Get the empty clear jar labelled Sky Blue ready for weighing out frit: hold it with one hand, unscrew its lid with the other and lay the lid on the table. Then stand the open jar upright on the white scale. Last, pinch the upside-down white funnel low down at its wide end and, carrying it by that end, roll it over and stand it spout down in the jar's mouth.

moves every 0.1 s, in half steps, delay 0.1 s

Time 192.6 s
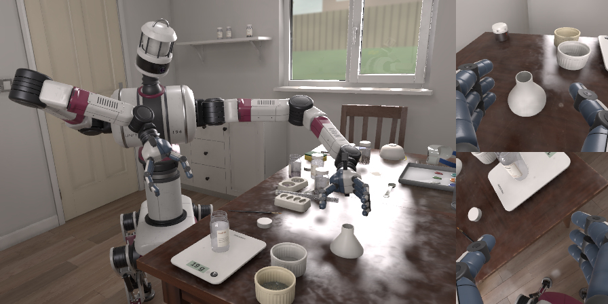C516 R454593499543578455411529465093t500444645i523555647m500555646r477555647e357519503 L579607470466527410409513539094t500557645i523445647m500445647r477445647e572559590

R482484525520506508500 L510504495492500500500
R491490513513504507500
R496496507506502503500
L499500499
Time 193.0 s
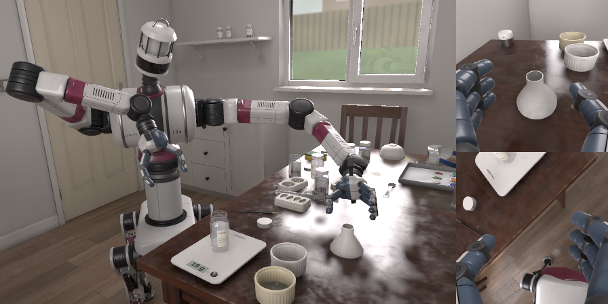C516 R449590504537586464408529475093t500444645i523555647m500555646r477555647e355515505 L582609469465520408409516538094t500557645i523445647m500445647r477445647e571562586

R500500500
hold
Lt500501500i500504500m500504500r500496500
Li500520500r500494501
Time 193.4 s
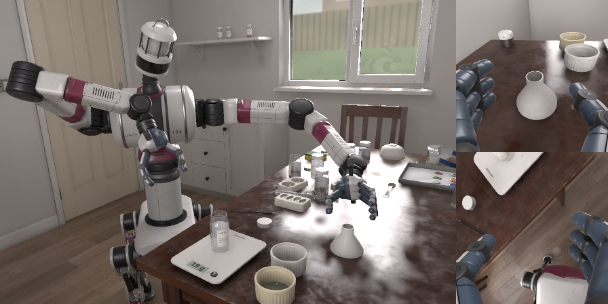C516 R449590504537586465408529475093t500444645i523555647m500555646r477555647e355515506 L582609468465520408409516538094t500557645i523445647m500445647r477445647e571562586

Li500520500r500486498
Li500519500r500484497
Lr500485496
Lr500488497
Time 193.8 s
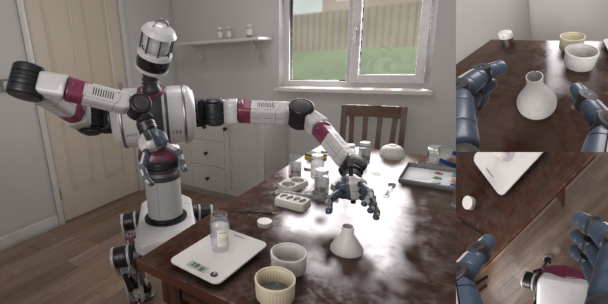C516 R449590504537586465408529475093t500444645i523555647m500555646r477555647e355515506 L582609468465520408409516538091t500557645i523464647m500449647r477433646e571562586

Lr500490497
Lr500492498
Lr500492497
Lr500493497
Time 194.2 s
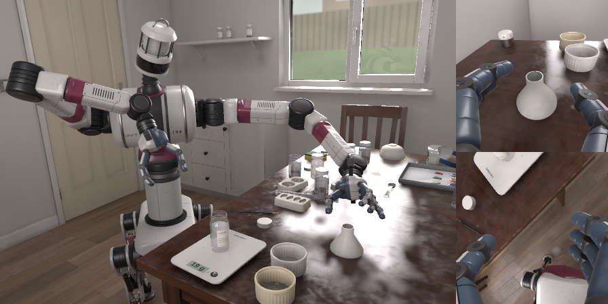C516 R449590504537586465408529475093t500444645i523555647m500555646r477555647e355515506 L582609468465520408409516538091t500557645i523468647m500449647r477420642e571562586

Lr500493497
Lr500493497
Lr500494497
hold
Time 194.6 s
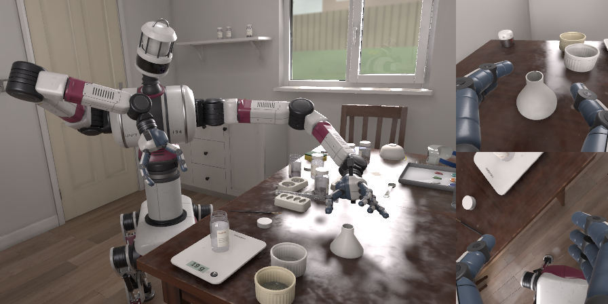C516 R449590504537586465408529475093t500444645i523555647m500555646r477555647e355515506 L582609468465520408409516538091t500558645i523469647m500449647r477410638e571562586

hold
hold
Le500486492
Le498476487
Le498474485
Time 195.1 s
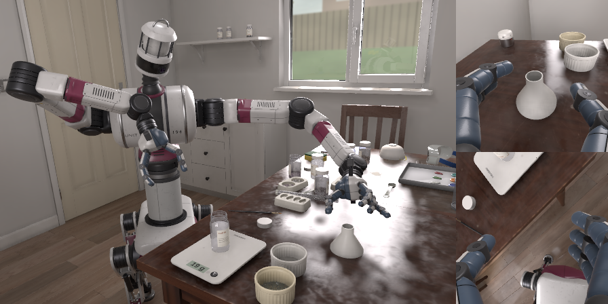C516 R449590504537586465408529475093t500444645i523555647m500555646r477555647e355515505 L581609468465520408409516538091t500558645i523469647m500449647r477408637e571561585

Le497474483
Le495472479
Le494470478
Le492468473
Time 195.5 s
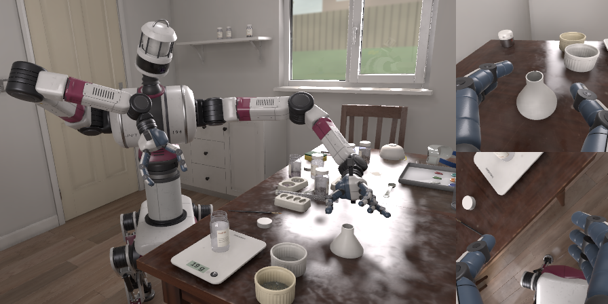C516 R449589504537586465408529475093t500444645i523555647m500555646r477555647e355515506 L581609468465520408409516538091t500558645i523469647m500449647r477408637e570555582

L500502500e492472471
Le489470468
Le486468462
Le483468457
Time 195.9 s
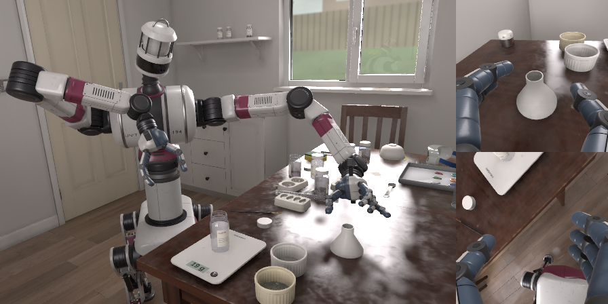C516 R449589504537586465408529475093t500444645i523555647m500555646r477555647e355515506 L582609469465520408409516538091t500558645i523469647m500449647r477408637e569549576

Le485476467
hold
hold
hold
